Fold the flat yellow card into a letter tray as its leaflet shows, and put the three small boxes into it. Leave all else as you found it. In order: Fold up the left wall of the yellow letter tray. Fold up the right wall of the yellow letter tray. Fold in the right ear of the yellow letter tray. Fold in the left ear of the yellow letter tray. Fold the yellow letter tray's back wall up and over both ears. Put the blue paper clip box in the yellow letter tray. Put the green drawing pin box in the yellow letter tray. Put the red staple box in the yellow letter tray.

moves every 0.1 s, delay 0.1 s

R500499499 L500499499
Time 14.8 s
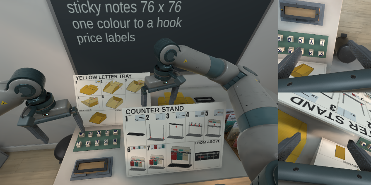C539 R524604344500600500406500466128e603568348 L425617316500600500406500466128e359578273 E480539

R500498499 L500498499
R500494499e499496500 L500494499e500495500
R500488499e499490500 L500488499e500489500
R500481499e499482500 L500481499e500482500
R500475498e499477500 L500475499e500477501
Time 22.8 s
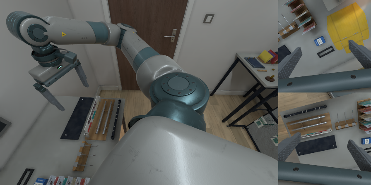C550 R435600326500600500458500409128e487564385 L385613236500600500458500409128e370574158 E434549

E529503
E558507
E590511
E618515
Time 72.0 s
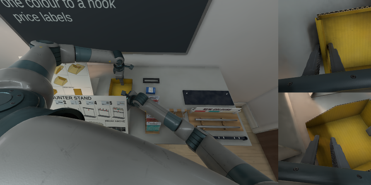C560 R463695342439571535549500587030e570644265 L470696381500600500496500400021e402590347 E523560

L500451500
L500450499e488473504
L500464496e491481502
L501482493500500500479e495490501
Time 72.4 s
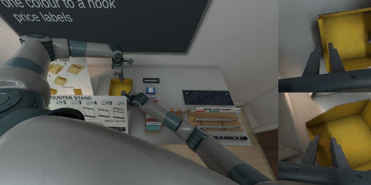C560 R463695342439571535549500587030e570644265 L470681381500600500496500400020e398583348 E523560

L500499493
L500509494
L500514496
L500515497
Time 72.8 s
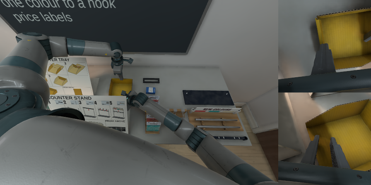C560 R463695342439571535549500587030e570644265 L470683379500600500496500400000e398583347 E523560

L500511499
hold
hold
hold
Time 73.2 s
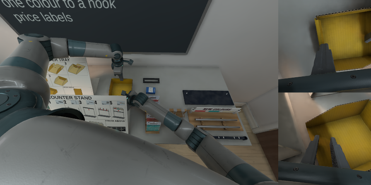C560 R463695343439571535549499587030e570644266 L470683380500600501496501400000e398584348 E523560

hold
hold
hold
R503501499 L500496498
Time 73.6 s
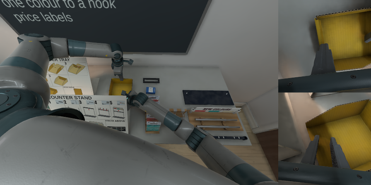C560 R463695343439571535549499587030e570644266 L470683380500600501496501400000e398584348 E523560

R506486502498499496500 L499481500
R517473507497497491500 L493463506499500502500
R530461512497495486500 L486446514500500503500
R541456514497493482500 L482436518500500504500
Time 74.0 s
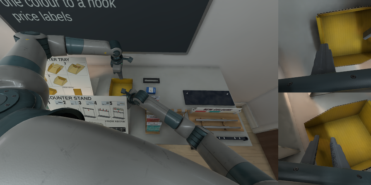C561 R467689343443576532547498588030e573640269 L468675380499600500496500400000e396579346 E523560

R548460515496492480500 L478434521500499505514
R553465516495491479500 L477435523500499506509
R556471518495490479509 L475436525500499506525e495467504
R561480518494490480500 L472437524500500506500
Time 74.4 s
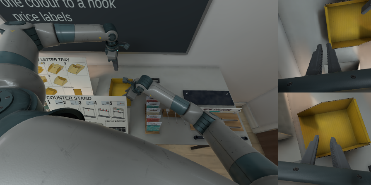C560 R482678348458588524538493592030e580628283 L461655388494600501497500400020e393570347 E523560

R564488518494489480519 L468438523500500506523
R566497518493489480500 L460442520500500506500
R565503519493489481510 L453447517500500506518
R565508519493489481500 L445455514500500506500
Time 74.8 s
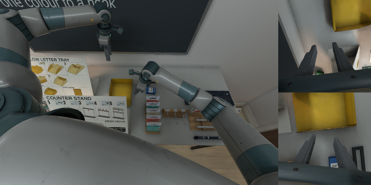C561 R504677355478597513524493597059e585616292 L447635396487599501497500400061e388561346 E523560

R564510519492489481513 L439463511500499506518
R558510517492489481500 L434471508500499506500
R550509514492490483500 L431477505500499506521
R534505508494493487500 L429480503
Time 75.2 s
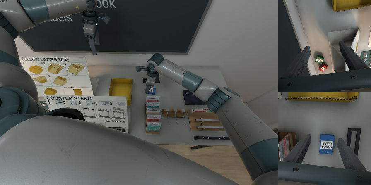C561 R520680360494600503513497599072e586607298 L430627399482598501497500400100e380556340 E523560

R520502504 L432483502500500503500
L450487500
L472492499
hold
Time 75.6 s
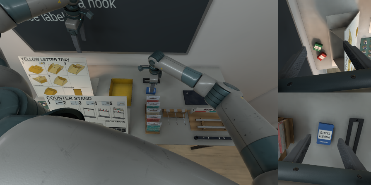C561 R525681361500600500509500600072e585605300 L413623400480598501497500400100e373554333 E523560

hold
hold
hold
hold
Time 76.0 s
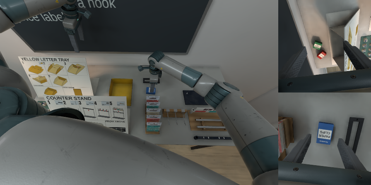C561 R525681361500600500509500600072e585605300 L412623400480598500497500400100e372554333 E523560

hold
R500499498 L500498497
R500500498
hold
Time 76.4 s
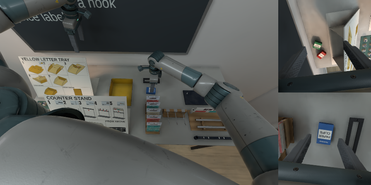C561 R525681361500600500509500600072e585605300 L412622400480598501497500400100e372554332 E523560

hold
hold
R499519500
R498537501 L501499498
R498546500
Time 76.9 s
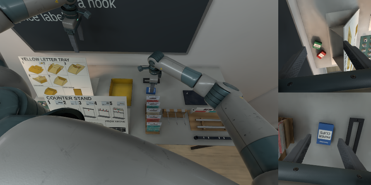C561 R525683362500600500509500600072e583606300 L412622400480598501497500400100e372554332 E523560

R499539500500500500503
R500526499
R500514499501500500495
hold
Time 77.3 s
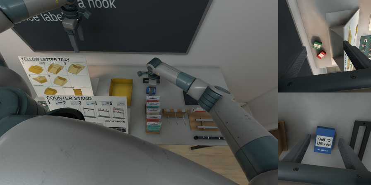C561 R524695362500600500510500600075e579610298 L412623399480598501497500400100e372554332 E523560

hold
hold
R501499499500500500472
hold
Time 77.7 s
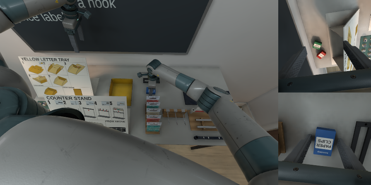C561 R524696362500600500510500600056e579610298 L412622399480598501497500400100e372554332 E523560

hold
hold
R501499498500500500493
hold
R501499498500500500504
hold
hold
R500499499
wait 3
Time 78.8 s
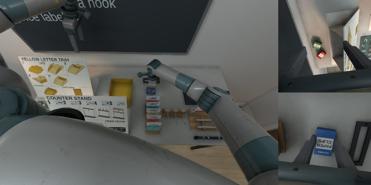C561 R524696362500600500509500600047e579610298 L412623399480598501497500400100e372554332 E523560

hold
hold
R501499499
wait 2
R501493499 L497497478501497498494
R501486499 L493496458501494496487
R501476499 L490496441502491495500
R500470498 L489495434502490494493
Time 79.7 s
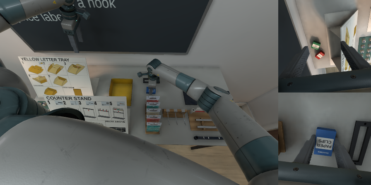C561 R524695362500600500510500600047e580609298 L411622393482598501501501400087e366554325 E523560

R500465499 L489495432501490493500
R501463501e505487507 L490495432500490493494
R501461503e504486507 L489496432500490493500
R501461504 L490496432500489493500
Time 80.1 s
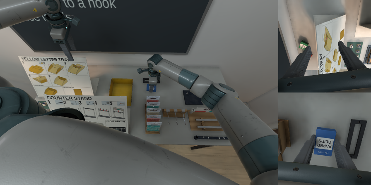C560 R525684363500600500509500600047e583605301 L407621373488599501511503401074e355551309 E523560

R501460505 L489496431500489493500e472493439
R500463506 L489495431500489493500
R501472504 L489496431500490493500
L490496435499490493503
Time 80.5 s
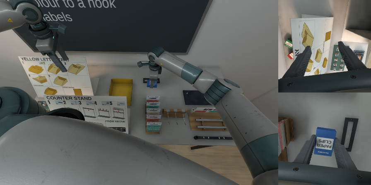C560 R525672365500600500510500600047e584600304 L403620353495600501523502403074e346549288 E523560

L493497452
R501497500 L497498471499496497495
hold
hold
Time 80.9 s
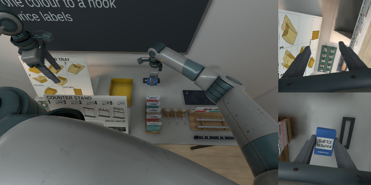C560 R525670366500600500509500600047e584599305 L401619339500600501530501405072e344547276 E523560

hold
hold
hold
hold
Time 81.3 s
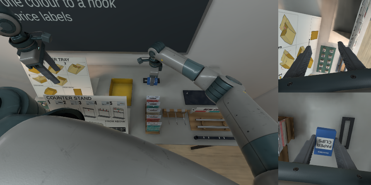C560 R525670365500600500509500600047e584599304 L401619338500600500530500405072e343547275 E523560

L501498498
hold
hold
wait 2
B499505496
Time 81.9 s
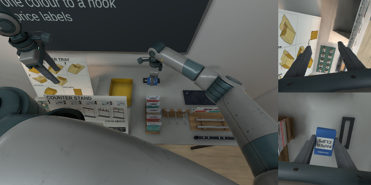C560 R525670365500600500510500600047e584599304 L401619338500600500530500405072e343547276 E523560

B497513491
B494523484
B492532478
B490540472
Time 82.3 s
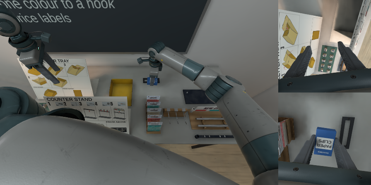C560 R524670366500600500509500600047e582599305 L400619338500600500530500405072e342547275 E523560

L498500499 B489547467
R500499499 B488553463
B487557461
B487558459
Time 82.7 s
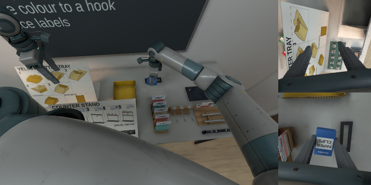C560 R524670366500600500509500600047e582599304 L400619339500600500530500405072e341547279 E523560

B487559458
B487558459
B487556461
B488551464
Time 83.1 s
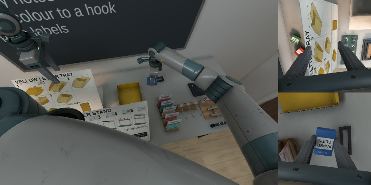C560 R525670365501600500509500600047e585599304 L401619338500600500530500405072e344547276 E523560

B490545468
B491538474
B493530479
B495521485
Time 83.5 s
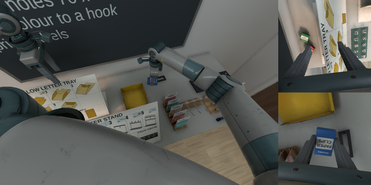C561 R526670365501600500510500600047e586599304 L402619338500600500530500405072e345547276 E523560

B497511492
hold
hold
hold
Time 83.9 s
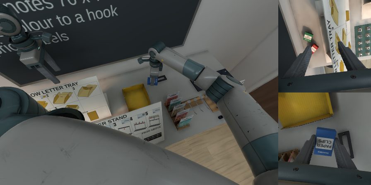C560 R525670365500600500510500600047e585599304 L402619338500600500530500405072e344547276 E523560

hold
hold
R498478498500496500500
R496459496500492500500
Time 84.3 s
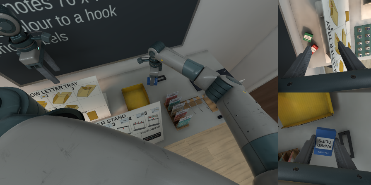C560 R525670365500600500509500600047e584599304 L401619338500600500530500405072e343547275 E523560

R483453488500489500500 L502498498
R466463479500488500500
R451479471500488500500
R444493468500487500500
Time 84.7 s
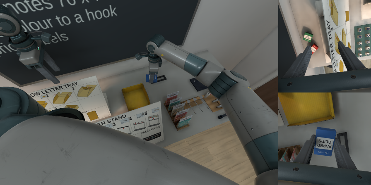C560 R518658362500600501498499600047e582593307 L401619338500600500530500405072e343547276 E523560

R450513472499487500500
R461533478499487500500e470519496
R477550486499488500500e477526490
R489561491500487501500
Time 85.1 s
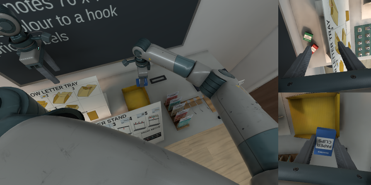C560 R504662354501600500485501599047e574598307 L401619338500600500530500405072e344547276 E523560

R497566496501487501500
R499567497501488501500
R500559498501491500500
R500549498
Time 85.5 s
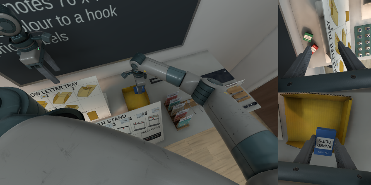C560 R502683353500600499472501596047e570606303 L401619338500600500530500405072e343547276 E523560

R501535499
R501525499
R501514499
R501508499500500501515
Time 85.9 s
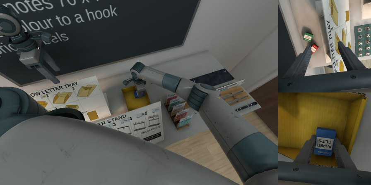C560 R502694353501600500469500595047e567610301 L401619338500600500530500405072e344547276 E523560

hold
hold
hold
hold
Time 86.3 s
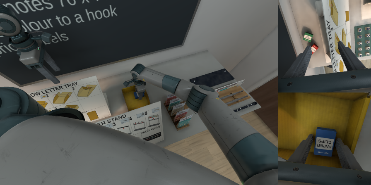C560 R502696353500600500469500595062e567610301 L401619338500600500530500405072e344547276 E523560

hold
R500483498 L493506514
R501466499 L486515528500500500503
R503448500e513482510 L479527539
R508440501 L478535540500500500496
